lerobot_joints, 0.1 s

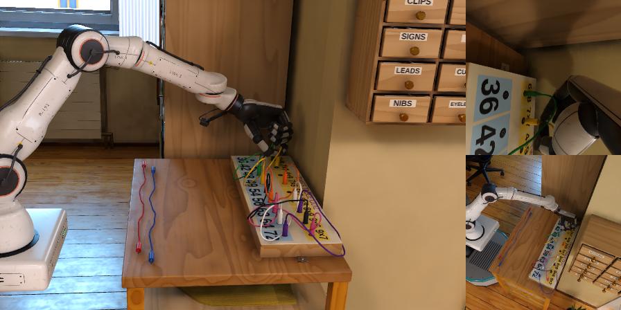R joints -32 34 81 -76 36 16, 795 293 856, 47 -54 -70, 76 65 1, 0, tips 24 56 155, 26 78 157, 9 61 105, -14 57 94, -30 55 85. Torso joints 332. Base. Camera 454 -1250 1438, 12 93 -35, 99 -11 5
{"j1.pos": -32.4, "j2.pos": 33.9, "j3.pos": 81.4, "j4.pos": -76.2, "j5.pos": 36.3, "j6.pos": 16.3, "grip.pos": 0, "thumb_x.pos": 23.6, "thumb_y.pos": 55.9, "thumb_z.pos": 154.9, "index_x.pos": 25.9, "index_y.pos": 78.1, "index_z.pos": 157.4, "middle_x.pos": 8.8, "middle_y.pos": 61.5, "middle_z.pos": 105.3, "ring_x.pos": -14.0, "ring_y.pos": 56.8, "ring_z.pos": 93.7, "little_x.pos": -30.2, "little_y.pos": 55.3, "little_z.pos": 84.8, "t1.pos": 332.1, "forward.pos": 0.0, "left.pos": 0.0, "turn_left.pos": 0.0}

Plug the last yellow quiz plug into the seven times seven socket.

{"j1.pos": -32.3, "j2.pos": 34.4, "j3.pos": 82.4, "j4.pos": -78.1, "j5.pos": 35.7, "j6.pos": 18.8, "grip.pos": 0, "thumb_x.pos": 26.0, "thumb_y.pos": 64.8, "thumb_z.pos": 149.8, "index_x.pos": 28.5, "index_y.pos": 67.4, "index_z.pos": 151.3, "middle_x.pos": 8.8, "middle_y.pos": 61.0, "middle_z.pos": 101.3, "ring_x.pos": -14.0, "ring_y.pos": 57.3, "ring_z.pos": 90.2, "little_x.pos": -29.7, "little_y.pos": 55.8, "little_z.pos": 81.3, "t1.pos": 331.9, "forward.pos": -0.1, "left.pos": 0.1, "turn_left.pos": 0.0}
